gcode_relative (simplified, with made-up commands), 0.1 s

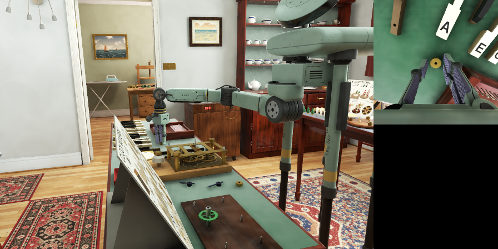R 658 -440 26, 0 0 -100, 41 -91 0, 35. Base. Camera 865 943 415, -24 -95 -22, -97 25 -2

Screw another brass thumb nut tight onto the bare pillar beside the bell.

G91 G1 X0.2 Y0.3 Z-0.4 A0.0 B0.0 C0.0 S9.7
